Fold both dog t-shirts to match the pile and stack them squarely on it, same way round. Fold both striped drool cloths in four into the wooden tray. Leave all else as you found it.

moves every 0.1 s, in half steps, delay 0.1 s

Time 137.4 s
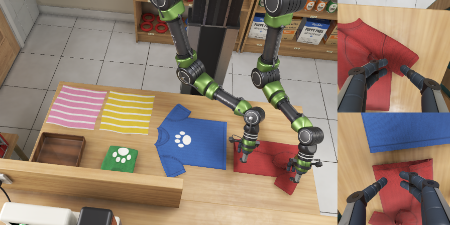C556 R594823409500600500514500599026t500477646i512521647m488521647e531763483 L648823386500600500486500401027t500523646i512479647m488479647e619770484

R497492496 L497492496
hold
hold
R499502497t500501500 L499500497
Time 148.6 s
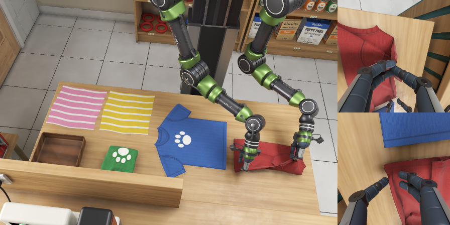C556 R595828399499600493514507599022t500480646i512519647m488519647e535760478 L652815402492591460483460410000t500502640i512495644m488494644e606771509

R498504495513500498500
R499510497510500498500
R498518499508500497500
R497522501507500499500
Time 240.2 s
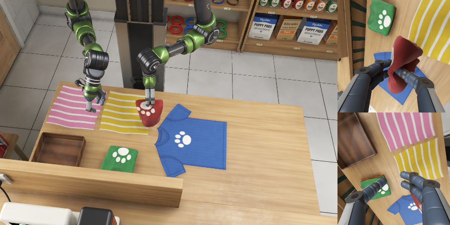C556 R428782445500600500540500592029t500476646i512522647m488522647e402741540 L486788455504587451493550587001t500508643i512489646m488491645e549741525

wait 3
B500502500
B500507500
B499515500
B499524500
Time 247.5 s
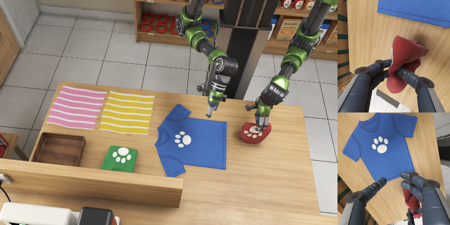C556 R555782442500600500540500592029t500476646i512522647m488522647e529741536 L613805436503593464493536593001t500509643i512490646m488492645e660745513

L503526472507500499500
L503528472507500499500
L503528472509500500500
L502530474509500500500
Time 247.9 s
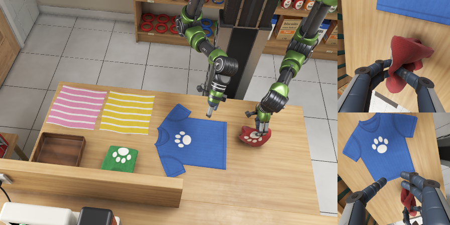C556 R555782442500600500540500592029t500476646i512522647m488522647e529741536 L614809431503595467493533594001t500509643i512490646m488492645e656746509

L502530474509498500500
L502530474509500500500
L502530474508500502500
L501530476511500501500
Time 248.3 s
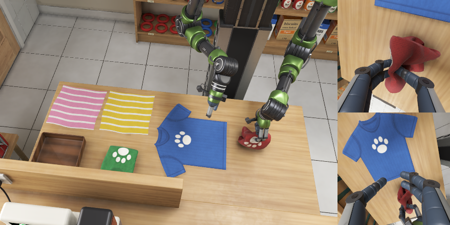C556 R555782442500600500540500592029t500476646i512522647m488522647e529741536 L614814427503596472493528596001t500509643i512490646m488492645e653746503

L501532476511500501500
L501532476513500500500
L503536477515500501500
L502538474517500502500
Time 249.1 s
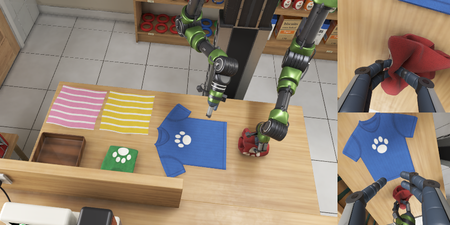C556 R555782442500600500540500592029t500476646i512522647m488522647e529741536 L615826420501599488493512599001t500509643i512490646m488492645e646746488

L501534480517500502500
L501530485515500501500
L501522489511500501500
L502516492507500499500
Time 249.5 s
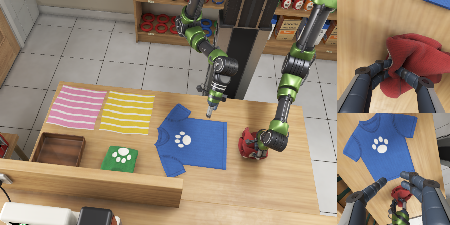C556 R555782441500600500540500592029t500476646i512522647m488522647e529741536 L615831417500600497493503600001t500509643i512490646m488492645e643743477

L500508496504500500500
hold
hold
L502500501
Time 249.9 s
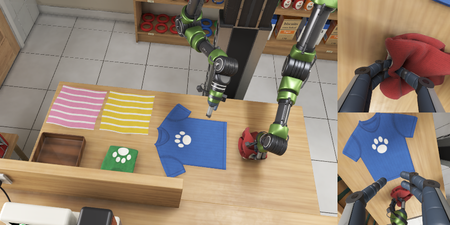C556 R555782442500600500540500592029t500476646i512522647m488522647e529741536 L615833416500600500493500600001t500509643i512490646m488492645e642742473

hold
hold
hold
hold
hold
L502500501
hold
hold
hold
hold
L501500503
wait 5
L502500501
Lt500489495
Lt500493497i500507497m500504498
L501500498t500503501i500499500m500496501
L501498498t500508502i500495501m500492502
L502498496498500499500t500510502i500493500m500490501
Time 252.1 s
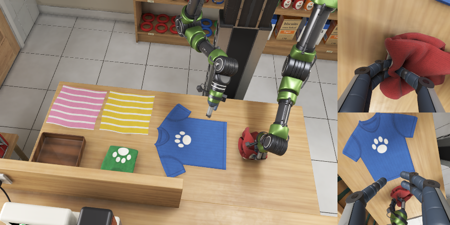C556 R555782442500600500540500592029t500476646i512522647m488522647e529741536 L615833416500600500493500600003t500510644i512489646m488491645e642742473

L502498496t500512502i500491500m500490501
L502498496497500501500t500510501i500494500m500494500
L501498498497500501500t500513500i500493500m500493500
L501498498t500511500
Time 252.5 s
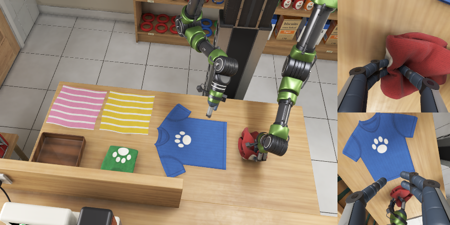C556 R555782441500600500540500592029t500476646i512522647m488522647e529741536 L615833415501600499493501600024t500521646i512480646m488481647e642742472

L500496500496500500500t500511500i500494500m500493500
L501496498t500508500i500495500m500494500
L500496500
L500494500496500500500
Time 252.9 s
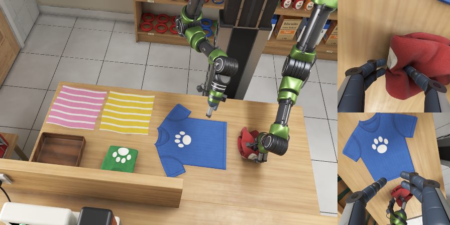C556 R555782442500600500540500592029t500476646i512522647m488522647e529741536 L615832414500600498493502600042t500533645i512474646m488474647e642742473

L499492502496500500500t500500499
L500488504494500499500t500498500
L501484507491502500500t500496500
L500478509487504500500t500495500
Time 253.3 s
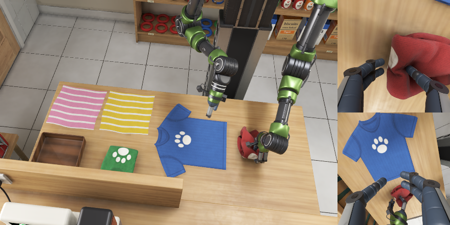C556 R555782442500600500540500592029t500476646i512522647m488522647e529741536 L615831414501600496493504600046t500535645i512472646m488472647e642743475

L501470512485506499500t500496500
L499466515482508500500
L501460516480510499500
L500458518479510500500
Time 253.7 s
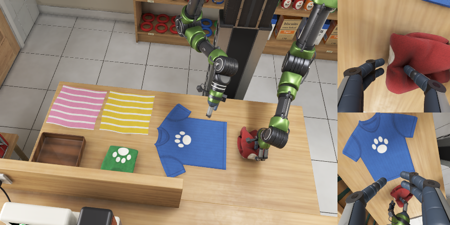C556 R555782442500600500540500592029t500476646i512522647m488522647e529741536 L615828415501599488495512599041t500530645i512472646m488472647e644744482

L500458518479510500500
L501458516479510500500
L499460515479508500500
L500462513482508500500
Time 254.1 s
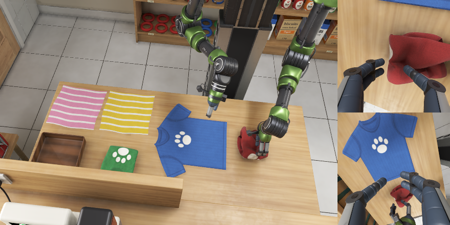C556 R555782442500600500540500592029t500476646i512522647m488522647e529741536 L615821417500598478501522598041t500530645i512472646m488472647e647746491

L500466513484508501500
L501470512487506500500
L502478510488504501500
L501484507
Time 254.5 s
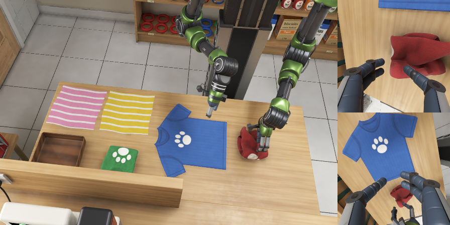C556 R555782442500600500540500592029t500476646i512522647m488522647e529741536 L615816419499595469505531595041t500530645i512472646m488472647e650747498

L500492504496502500500
hold
hold
L501496503500504500500
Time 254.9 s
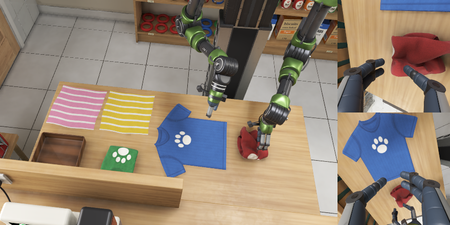C556 R555782442500600500540500592029t500476646i512522647m488522647e529741536 L615814420498594466506534594041t500530645i512472646m488472647e651747500

L504494502497508501500
L505490503497516501500
L508488502496522500500
L508486502496528500500
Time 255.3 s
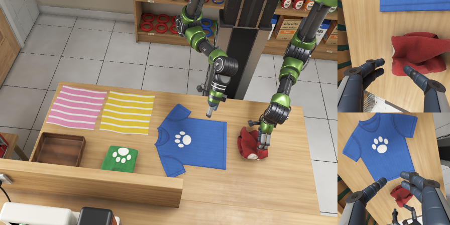C556 R555782442500600500540500592029t500476646i512522647m488522647e529741536 L615813420496594465510535593041t500530645i512472646m488472647e651747500

L511486501496534500500
L511488501497536501500
L512490502497538501500
L512492502500538500500
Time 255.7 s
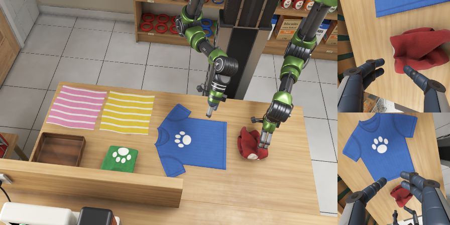C556 R555782442500600500540500592029t500476646i512522647m488522647e529741536 L617811420490593465526537589041t500530645i512472646m488472647e652747502

L514492503500538500500
L514494503501540498500
L516496504504540497500
L518496505505544496500
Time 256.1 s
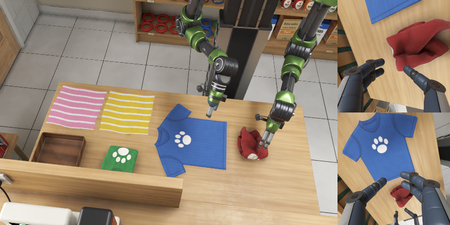C556 R555782442500600500540500592029t500476646i512522647m488522647e529741536 L618810420483593467544537582041t500530645i512472646m488472647e653746503

L522496505506544497500
L523496508507546495500
L523496508507548495500
L523498508506550492500
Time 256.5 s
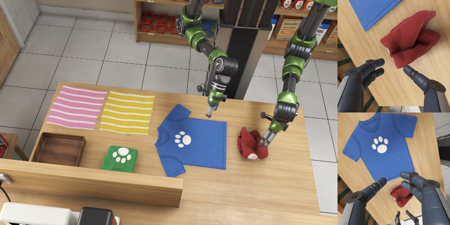C556 R555782442500600500540500592029t500476646i512522647m488522647e529741536 L621810421478594475563533570041t500530645i512472646m488472647e652747503

L524498510507552490500
L524498510506552489500
Ri500501500 L525498513507552488500
R501500503 L525498513507552488500
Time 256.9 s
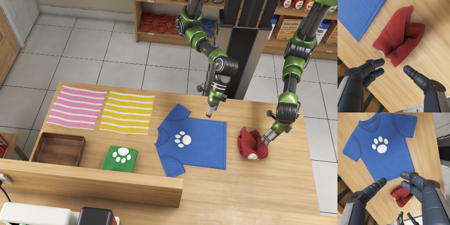C556 R555782442500600500540500592029t500476646i512522647m488522647e529741536 L625810422477596485581528552041t500530645i512472646m488472647e652747503

R503502504 L525498513505554487500
R505504503500498500500 L524496515504554488500
R507508504500496500500m500501500 L524496515502554488500
R509510505498494499500 L522498514502552488500
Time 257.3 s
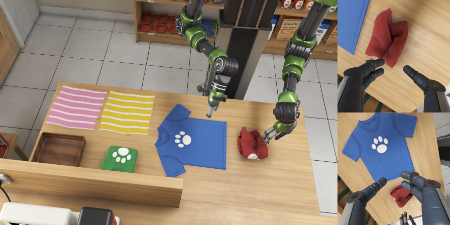C556 R555782442500600500539500592030t500476646i512523647m488523647e528741536 L629810424480598494594521527041t500530645i512472646m488472647e652746503

R511514506498492499500 L521498516502552488500
R513518505499492497500 L519498515501550489500
R515520506499492497500t500499500i500501500m500501500 L518498516499550488500
R517522507499490497500 L515498515498548490500
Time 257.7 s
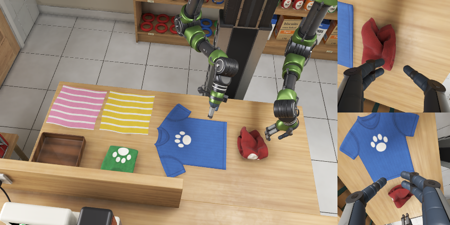C556 R557785442501600500536500593030t500476646i512523647m488523647e528741537 L632809426485599500599515501041t500530645i512472646m488472647e654746506

R519524508498488499500t500498500i500501500m500501500 L514500516497548492500
R521526507499488497500t500499500i500501500 L512500515498546495500
R521528507499488497500t500499500i500501500m500501500 L511500517498546495500
R521530507499488497500 L511498517497548494500
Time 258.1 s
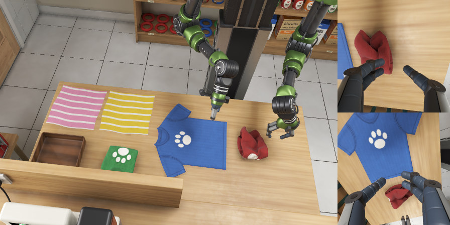C556 R560788443502600500530500595033t500474646i512524647m488524647e526740537 L634809429490599503596511476041t500530645i512472646m488472647e656746510

R523532508499486497500t500499500i500501500m500501500 L510498519496550495500
R525532509499486497500 L509500521496552495500
R525532509499486497500t500499500i500501500m500501500 L509500521495552497500
R525532509499486497500 L510500523495552497500
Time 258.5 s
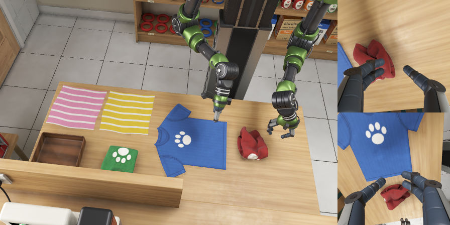C556 R563793444503600500523500597035t500474646i512525647m488525647e525740537 L636809431493600503587508451041t500530645i512472646m488472647e658745516

R523532508499486497500t500499500i500501500m500501500 L510498523494552499500
R523532508499486497500 L509498525494554499500
R523532508499486497500i500501500m500501500 L509498525494554499500
R523532508499486497500 L509500525494552499500
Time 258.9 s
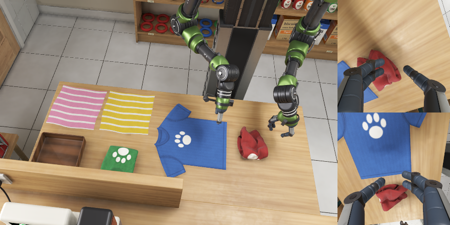C556 R567798445504600500516500599036t500473646i512526647m488526647e523740537 L637809435495600502570505428041t500530645i512472646m488472647e662743524

R523530508499486497500t500499500i500501500m500501500 L508500524493550501500
R521530507499486497500 L508500524495548502500
R521528507499488497500i500501500m500501500 L507498522495546502500
R520526506499488497500 L507500522495542502500
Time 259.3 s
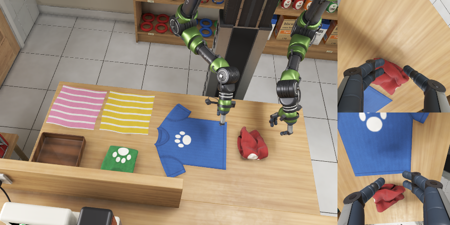C556 R570803446505600500509500600038t500472646i512527647m488527647e522740536 L638809438495600501548503412041t500530645i512472646m488472647e664740532

R518524505499490497500 L506500519495540502500
R516522504499490497500 L506500519496536503500
R513518505501492498500t500499500 L505500516496532503500
R512516504501492498500 L506498514496528503500
